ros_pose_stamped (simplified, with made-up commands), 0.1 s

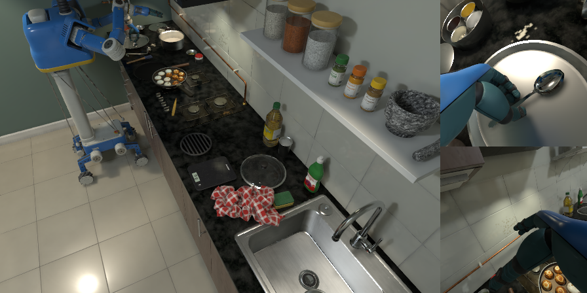R 556 -243 1344, 77 39 -49, 50 -86 10, 96, tips 15 -12 123, 21 106 124, 4 106 125. L 486 339 926, -41 -11 -91, -91 0 41, 21, tips 15 -29 124, 21 -65 125, 4 -65 125. Base. Camera 75 -2161 2105, 31 63 -71, 90 -44 1
right_pose: {position: {x: 0.5563, y: -0.2433, z: 1.3436}, orientation: {x: -0.828, y: -0.249, z: -0.495, w: 0.090}}
right_gripper: {position: 0.0960}
right_thumb: {thumb_x: 0.0150, thumb_y: -0.0120, thumb_z: 0.1231}
right_index: {index_x: 0.0212, index_y: 0.1056, index_z: 0.1242}
right_middle: {middle_x: 0.0040, middle_y: 0.1063, middle_z: 0.1253}
left_pose: {position: {x: 0.4858, y: 0.3393, z: 0.9259}, orientation: {x: 0.698, y: -0.683, z: -0.110, w: 0.186}}
left_gripper: {position: 0.0210}
left_thumb: {thumb_x: 0.0152, thumb_y: -0.0286, thumb_z: 0.1243}
left_index: {index_x: 0.0211, index_y: -0.0646, index_z: 0.1251}
left_middle: {middle_x: 0.0042, middle_y: -0.0646, middle_z: 0.1255}
base: {forward: 0.0000, left: 0.0000, turn_left: 0.000}

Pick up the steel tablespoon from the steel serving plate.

right_pose: {position: {x: 0.5559, y: -0.2432, z: 1.3437}, orientation: {x: -0.828, y: -0.249, z: -0.495, w: 0.090}}
left_pose: {position: {x: 0.4854, y: 0.3388, z: 0.9176}, orientation: {x: 0.698, y: -0.683, z: -0.108, w: 0.185}}
left_thumb: {thumb_x: 0.0149, thumb_y: -0.0287, thumb_z: 0.1250}
left_index: {index_x: 0.0210, index_y: -0.0647, index_z: 0.1251}
left_middle: {middle_x: 0.0042, middle_y: -0.0645, middle_z: 0.1255}
